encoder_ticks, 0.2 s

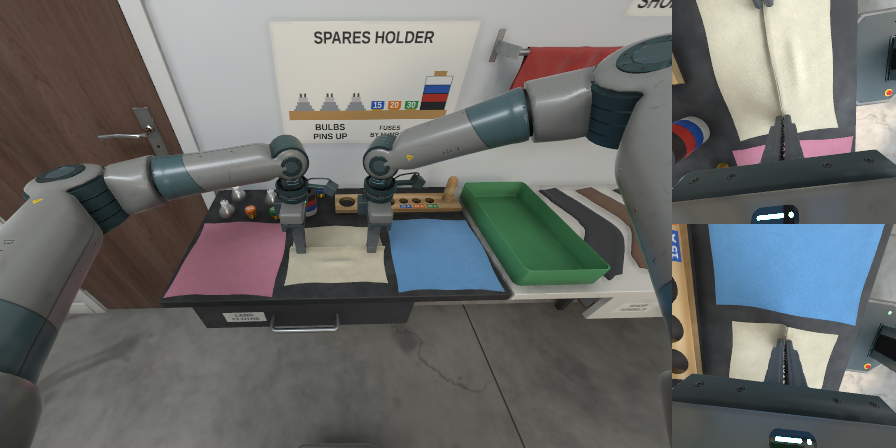R joints 111 20 -124 100 -73 61 -21, 603 -92 823, 0 0 -100, -100 0 0, 3. L joints 85 27 -87 100 86 -91 -17, 600 93 823, 0 -1 -100, -100 -1 0, 3. Torso joints 594. Base. Head 0 42. Camera 141 0 1325, 74 0 -67, 0 -100 0
3306,2280,635,3181,1214,2747,1808,3,3016,2357,1061,3189,3024,1008,1860,3,594,0,0,2048,2049,2527

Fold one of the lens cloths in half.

3326,2286,649,3179,1236,2772,1795,4,3037,2356,1075,3187,3047,988,1859,3,594,0,0,2048,2049,2527
